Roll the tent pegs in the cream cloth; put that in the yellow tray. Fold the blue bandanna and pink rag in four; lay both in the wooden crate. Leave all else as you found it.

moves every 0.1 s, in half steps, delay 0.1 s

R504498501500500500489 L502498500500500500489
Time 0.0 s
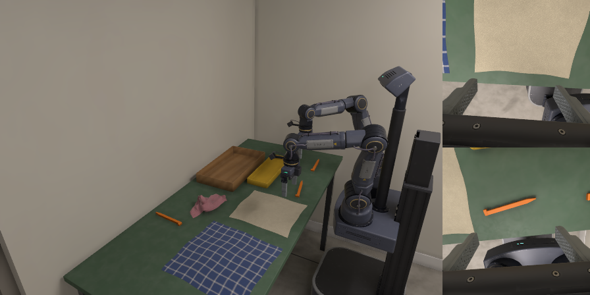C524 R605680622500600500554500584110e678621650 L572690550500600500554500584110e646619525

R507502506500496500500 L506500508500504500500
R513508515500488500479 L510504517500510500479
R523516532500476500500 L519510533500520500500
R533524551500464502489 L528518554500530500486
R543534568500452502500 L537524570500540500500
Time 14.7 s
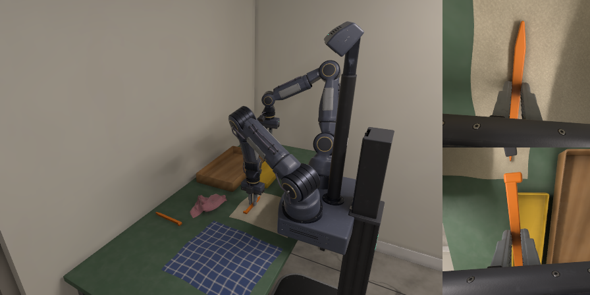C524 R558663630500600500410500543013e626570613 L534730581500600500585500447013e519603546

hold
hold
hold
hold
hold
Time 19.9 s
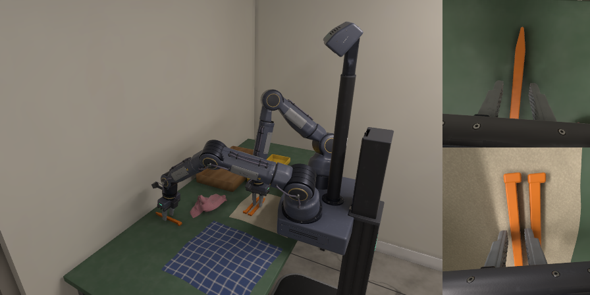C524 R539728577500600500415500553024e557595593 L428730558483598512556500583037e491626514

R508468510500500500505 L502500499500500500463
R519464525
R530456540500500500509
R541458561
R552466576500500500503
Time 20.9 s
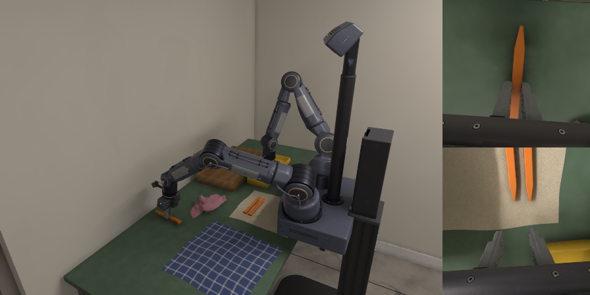C524 R557712605500600500415500553036e586581618 L428727558483598512556500583013e491624514

R522494530 L502426499
R511496513 L502426499
L502434499
L500448500
L502466499
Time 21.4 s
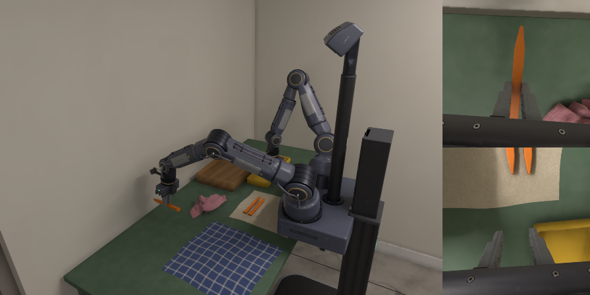C524 R562711613500600500415500553036e593580622 L428708558483598512556500583013e495613512

L502482499
hold
hold
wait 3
L500500498
hold
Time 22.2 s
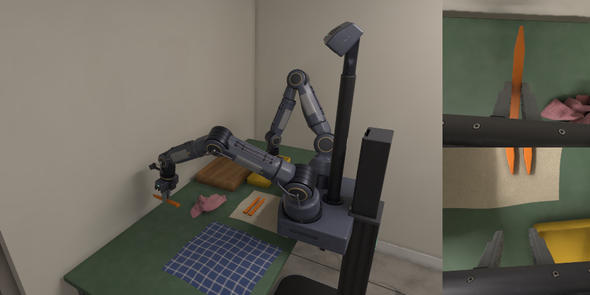C524 R562711613500600500415500553036e592580622 L428704558483598512556500583013e496611511

hold
hold
B497499500
B487498500
B474496500
B461493500
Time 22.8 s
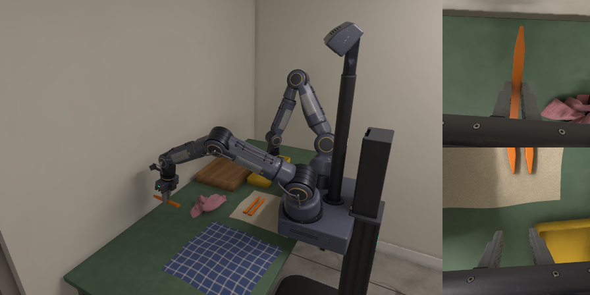C524 R564711613501600500415501553036e595580621 L429705557483598511556500583013e498611510

B451491500
B444490500
B441489501
B442489501
R500500502 B444490500
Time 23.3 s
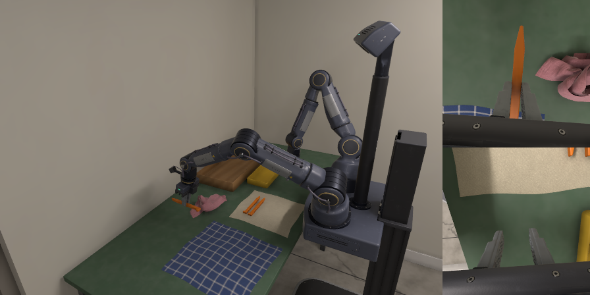C524 R590710602500600500415500553036e620580611 L456704547483598512556500583013e524611500

B451492500
B460493500
B472495500
B485498500
hold
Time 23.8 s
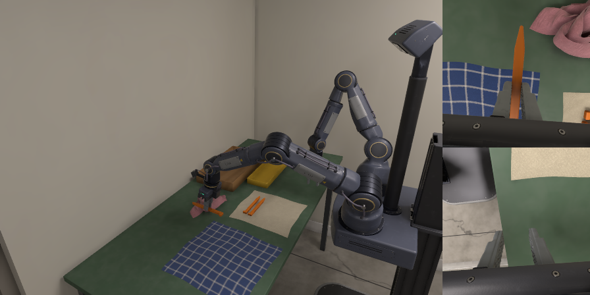C524 R614710594500600500415500553036e644580603 L479704538483598512556500583013e547612492

hold
hold
hold
hold
hold
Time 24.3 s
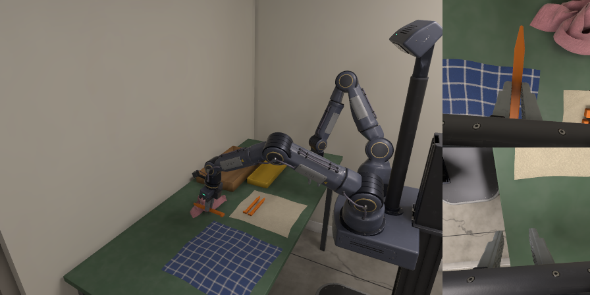C524 R614711593500600500415500553036e644580602 L480705538483598512556500583013e548611491

hold
L511500505500506500500
L524502510498514500500
L544506521496528499500
L560512531497540497500
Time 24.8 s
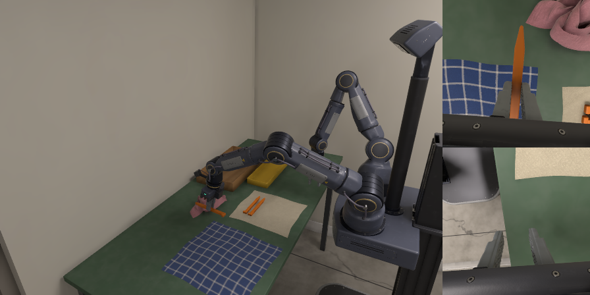C524 R614711593500600500415500553036e645580602 L482705539483598512560501580013e548611491

L573514540495548497500
L584516545495554497500
L590518546497558497500
L588518546499558496500
L586518545499558496500
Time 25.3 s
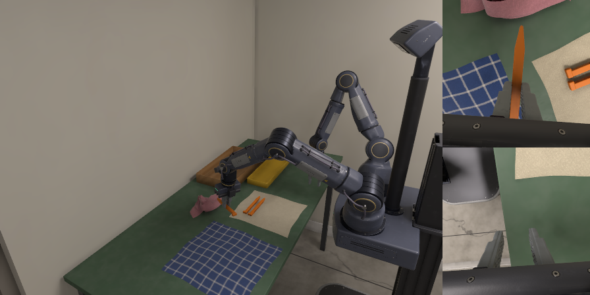C524 R614711593500600500415500553036e645580602 L502709550492599513590501544013e550608493

L588518546500558498500
L588518546502558499500
L588518546503558497500
L588518546505558497500
L584518543506554499500
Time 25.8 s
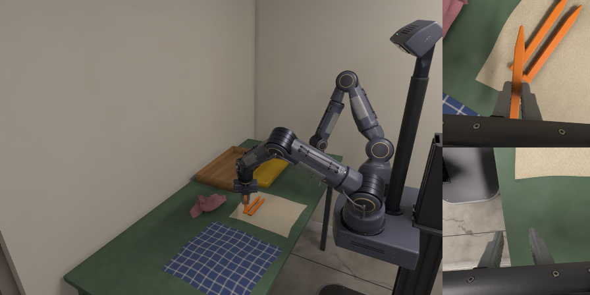C524 R614711593500600500415500553036e645580602 L526715563503599516599499489013e550609497

L577522539506550499500
L564528534504542499500
L544536523504528499500
L528540513502516499500
L512538503502508500500
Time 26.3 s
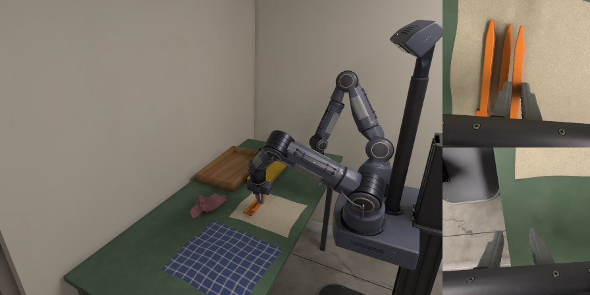C524 R614711593500600500415500553036e645580602 L544722573511598517586500449013e550615503

L504530501
L500520498
L500510498
hold
hold
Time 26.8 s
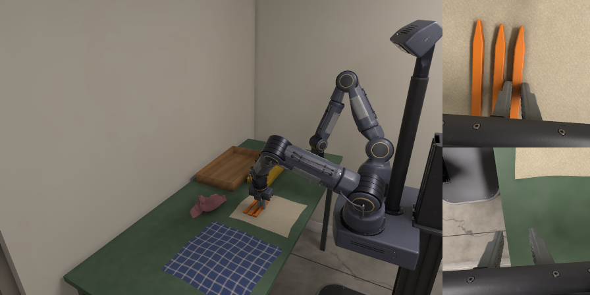C524 R614711593500600500415500553036e645580602 L545730574511598518584500446013e549620506

hold
hold
L500498498500500500511
hold
hold
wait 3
